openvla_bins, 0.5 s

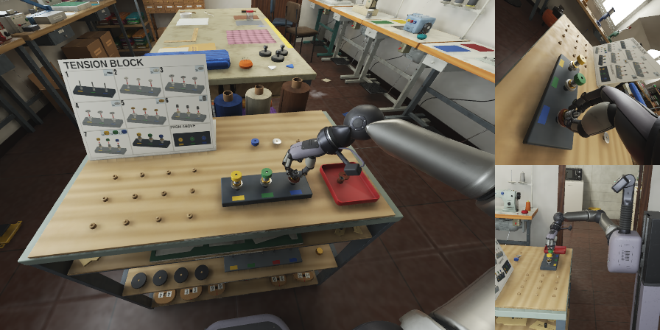R 131 22 523, -2 68 74, -96 -23 19, 10, tips 13 27 104, 20 50 105, 5 50 105, -8 34 53. Base. Head -7 47. Camera 471, 0 -68 -73

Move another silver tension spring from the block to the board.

128 123 123 128 128 128 0 127 125 129 128 129 128 128 129 128 128 128 126 128 128 128 128 128
